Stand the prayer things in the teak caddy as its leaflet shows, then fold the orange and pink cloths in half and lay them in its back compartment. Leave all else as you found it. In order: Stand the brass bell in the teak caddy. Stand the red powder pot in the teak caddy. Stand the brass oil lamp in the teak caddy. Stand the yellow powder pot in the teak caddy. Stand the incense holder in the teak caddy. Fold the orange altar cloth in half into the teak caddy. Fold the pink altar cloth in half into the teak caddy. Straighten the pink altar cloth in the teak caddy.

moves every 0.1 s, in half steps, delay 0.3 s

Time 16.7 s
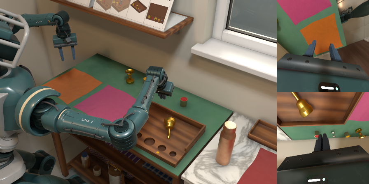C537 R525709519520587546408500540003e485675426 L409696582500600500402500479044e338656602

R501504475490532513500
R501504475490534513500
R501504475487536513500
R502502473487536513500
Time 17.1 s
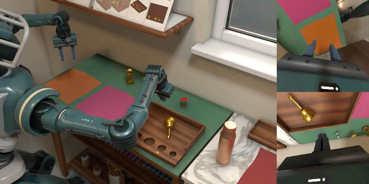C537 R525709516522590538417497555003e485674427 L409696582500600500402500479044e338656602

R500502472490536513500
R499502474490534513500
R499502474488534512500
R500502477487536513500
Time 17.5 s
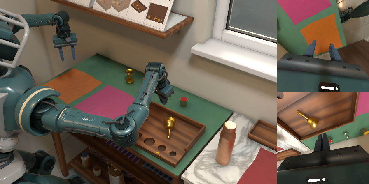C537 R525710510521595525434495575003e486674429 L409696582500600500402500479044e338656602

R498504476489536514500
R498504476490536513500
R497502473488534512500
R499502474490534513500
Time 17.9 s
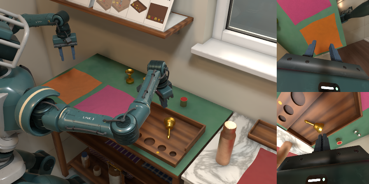C537 R525711505516598512456496590003e486673431 L409696582500600500402500479044e338656602

R497502477495534516500
R496502479500534516500e498492496
R496502479503536515500
R498502480505536515500
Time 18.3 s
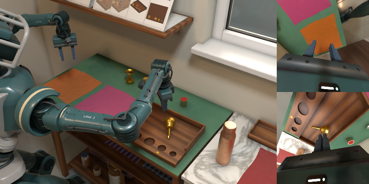C537 R525711500509600503480499598003e487673433 L409696582500600500402500479044e338656602

R498502480504536516500
R498502480504534516500
R496502479504534516500
R496502479505534515500
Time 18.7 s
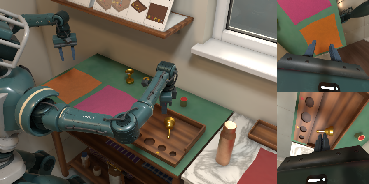C537 R524712495498600504506496600003e486673431 L409696582500600500402500479044e338656602

R498502480505536515500
R499502483504536516500
R497502485504534516500
R499504483504534516500
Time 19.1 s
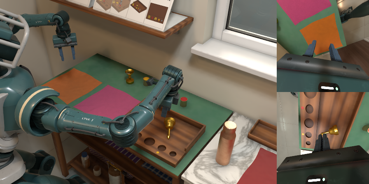C537 R523712491488599509531495595003e485673429 L409696582500600500402500479044e338656602

R499506483504536516500
R500506484507536516505
R501506487508534514500
R501508487510534511505
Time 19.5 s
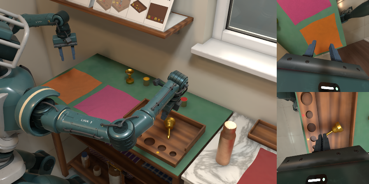C537 R523713488479596517554497584003e484674425 L409696582500600500402500479044e338656602

R502510489514536508500
R502510489515536506505
R503510488516534505500
R504510489516534505505
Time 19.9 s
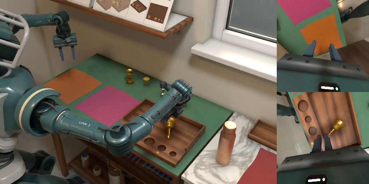C537 R523714485476593529574498567011e482676421 L409696582500600500402500479044e338656602

R504512489516536505500
R505514491516536505505
R505514491518534506500
R506514490518534506505
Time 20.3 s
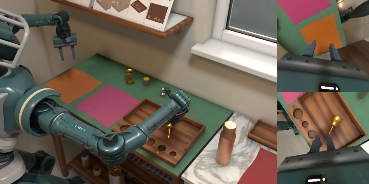C537 R524716482482588544589495546021e477677412 L409696582500600500402500479044e338656602

R506514490516534505500
R505516491516534505505
R506514494516536505500e471506471 Le500500500
R506514497516536505504
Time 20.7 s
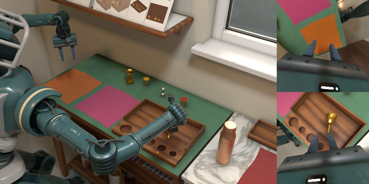C537 R525719481492581558598495521031e471677405 L409696582500600500402500479044e338656602

R507516500516532505500
R506522501513528505500
R506528510508516502500
R506532517
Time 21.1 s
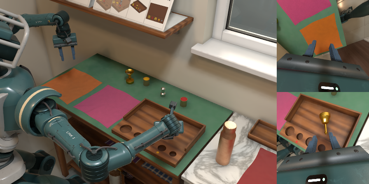C537 R526722480505574567600498496040e465677398 L409696582500600500402500479044e338656602

R504522514500500500500
R501508505
R500500500
hold
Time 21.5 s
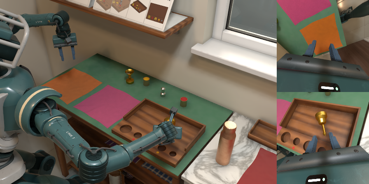C537 R528728482510571570599500486040e464677397 L409696582500600500402500479044e338656602

R501502503
R505512512
R507524523
R509530528500502500500
R508530530
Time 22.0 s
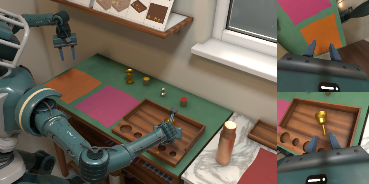C537 R528729482510571570599500486040e464677398 L409696582500600500402500479044e338656602

R508530530
R506528529
R504526525
R503522523
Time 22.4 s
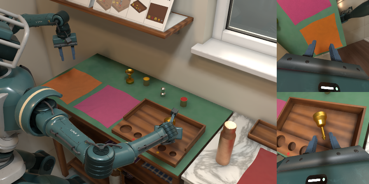C537 R529734488511571570599500485040e468678402 L409696582500600500402500479044e338656602

R502514513
R501506505
hold
R500500500500500500460
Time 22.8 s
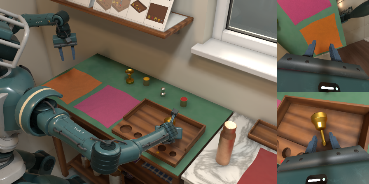C537 R530739493511571570599500485040e472678406 L409696582500600500402500479044e338656602

hold
hold
hold
hold
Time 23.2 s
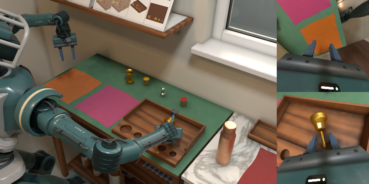C537 R531740494511571570599500485034e473678407 L409696582500600500402500479044e338656602

hold
hold
hold
R500480500
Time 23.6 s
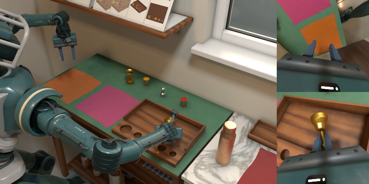C537 R531740494511571570599500485012e473678407 L409696582500600500402500479044e338656602

R500458500
R502438501
R500432500
R500436500
R500450500
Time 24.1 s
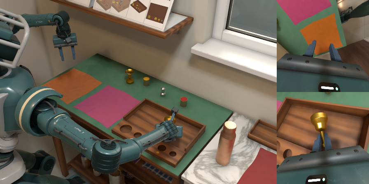C537 R531736494511571570599500485011e472678406 L409696582500600500402500479044e338656602

R500472500
hold
hold
hold
